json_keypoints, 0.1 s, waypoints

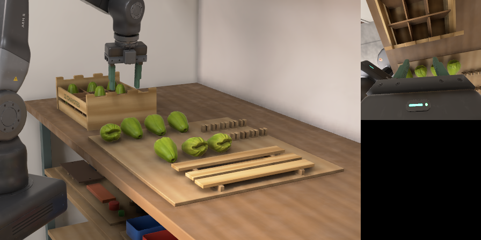R 477 -122 139, 11 12 -99, 72 -69 0, 63. Camera -1004 -939 505, 88 38 -27, 40 -92 1
{"arm": {"points": [463.6, -136.3, 257.0, 447.5, -93.3, 138.7, 507.0, -150.6, 138.6]}}

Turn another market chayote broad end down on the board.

{"arm": {"points": [377.5, -234.4, 253.6, 366.7, -185.9, 136.8, 426.6, -242.9, 136.9]}}
